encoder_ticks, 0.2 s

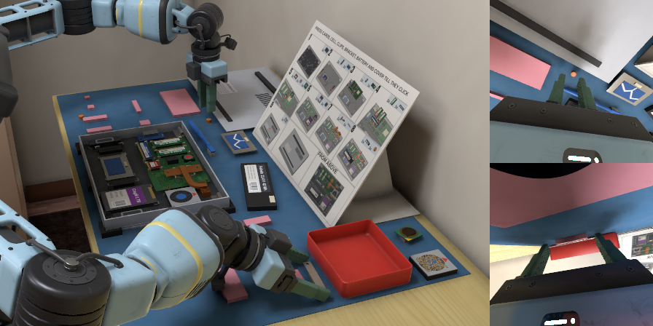R joints 112 67 -100 111 -159 48 81, 629 -367 15, 83 -5 -55, 6 100 0, 86. L joints 124 34 -95 67 -87 88 50, 640 267 46, 0 1 -100, 27 -96 -1, 24. Torso joints 343. Base. Camera 229 -1154 734, 29 82 -50, 94 -33 1
3318,2808,916,3308,237,2590,2966,86,3462,2430,971,2815,1059,3052,2612,24,343,0,0,2048

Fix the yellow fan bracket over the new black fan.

3331,2815,924,3319,256,2599,2949,81,3462,2431,971,2816,1059,3052,2612,24,343,0,0,2048
